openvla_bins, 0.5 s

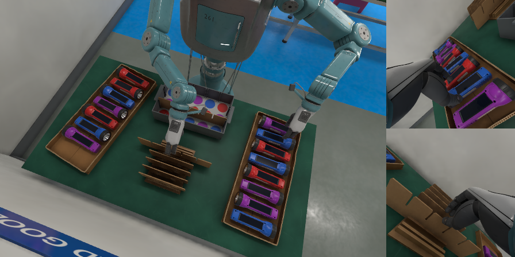R -75 77 765, -13 60 79, -30 73 -61, 13, tips 15 33 124, 21 61 125, 4 61 125. L 398 10 833, -4 38 93, 37 -85 36, 28, tips 15 -17 124, 15 -76 125, 6 -43 75. Base. Camera 1642, 5 -38 -93

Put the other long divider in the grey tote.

127 131 136 129 127 131 34 128 128 128 128 128 128 128 128 128 128 128 128 128 128 128 74 128 128 128 128 128 128 128 128 128 128 128 128
